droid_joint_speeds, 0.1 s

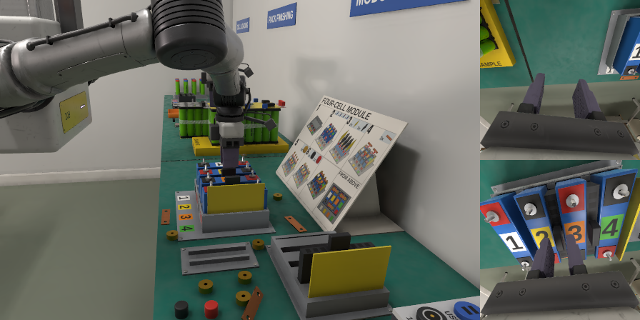R joints 109 27 -118 111 99 -66 75, 466 -93 889, 1 0 -100, 5 -100 0, 22. L joints 106 47 -98 116 101 -89 56, 460 200 990, 0 0 -100, -20 -98 0, 46. Torso joints 233. Base. Camera 367 -904 1164, 15 94 -32, 99 -15 2

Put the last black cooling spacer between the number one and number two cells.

[0.03, 0.29, -0.01, -0.07, 0.03, -0.11, -0.35, 0.70, 0.00, -0.01, 0.00, 0.00, 0.00, 0.00, 0.01, 0.51, -0.001, 0.000, 0.000, 0.00]
